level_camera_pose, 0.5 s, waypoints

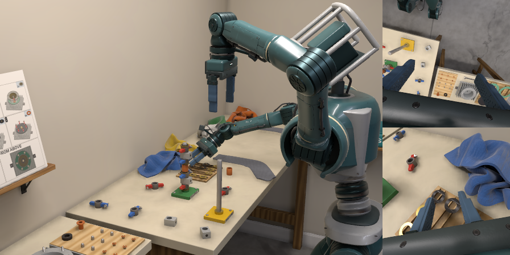R -8 728 1916, -77 57 -29, -34 1 94, 43. L 82 297 1227, 0 100 0, -43 0 -90, 110. Base. Camera 1605, 0 29 96, 100 0 0
R498682729423557471466501594043 L520574557500600500457500410110 B500500500

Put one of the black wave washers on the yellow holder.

R497684730423557472467501594043 L521574557
